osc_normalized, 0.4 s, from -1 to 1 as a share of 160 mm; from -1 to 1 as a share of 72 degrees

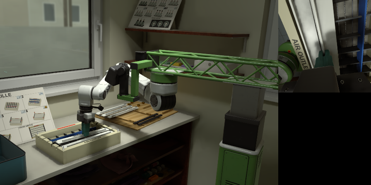R 659 233 87, 0 4 -100, 98 -20 0, 4. Base. Camera -322 1280 678, 51 -82 -25, -84 -54 3

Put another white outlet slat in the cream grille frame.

[-0.002, 0.008, -0.053, -0.033, 0.004, -0.001, 1.00, 0.000, 0.000, 0.000]
